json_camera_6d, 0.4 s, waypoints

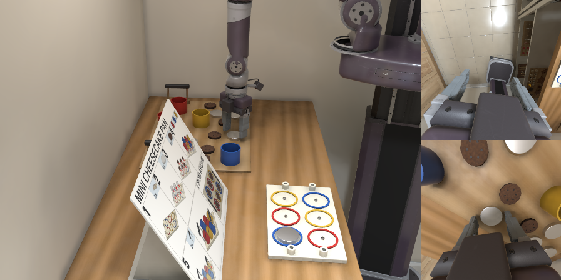R 78 -32 1539, 0 88 47, -70 -34 63, 61. L 658 51 967, 0 88 47, -95 -15 28, 94. Base. Camera 1594, 0 -88 -47
{"right": {"position": [0.078, -0.032, 1.539], "rotation": [-0.711, 0.334, -0.619, -0.703, -0.337, 0.626], "gripper": 0.061}, "left": {"position": [0.658, 0.051, 0.967], "rotation": [-0.320, 0.449, -0.834, -0.947, -0.154, 0.281], "gripper": 0.094}, "base": [0.000, 0.000, 0.000]}

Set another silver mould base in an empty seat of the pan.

{"right": {"position": [0.078, -0.023, 1.543], "rotation": [-0.711, 0.332, -0.619, -0.703, -0.340, 0.625], "gripper": 0.061}, "left": {"position": [0.658, 0.052, 0.967], "rotation": [-0.320, 0.448, -0.835, -0.947, -0.155, 0.280], "gripper": 0.094}, "base": [0.000, 0.000, 0.000]}
